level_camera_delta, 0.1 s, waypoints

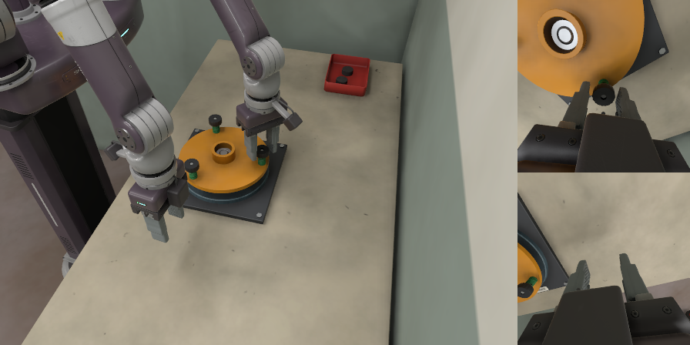R -161 603 448, -1 100 0, -36 0 -93, 46. L 6 636 671, 0 100 0, 86 0 51, 41. Base. Camera 737, 0 73 69, 100 0 0

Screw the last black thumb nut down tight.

R500500500 L500500500500499500500 B500500500
